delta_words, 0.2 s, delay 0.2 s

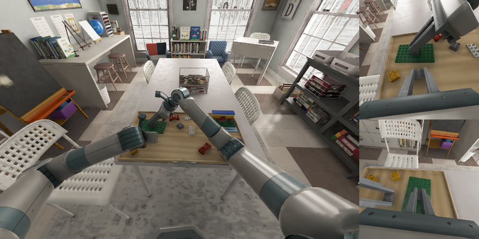R -165 520 540, -65 75 12, 17 -1 99, 12. L -157 539 441, 1 76 65, 100 0 -2, 30. Base. Camera 571, 0 68 73, 100 0 0

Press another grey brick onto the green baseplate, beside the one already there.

R right 9 up 18 tipaway 0 close 1 L left 3 up 9 away 5 tipaway 0 close 10 B500500500
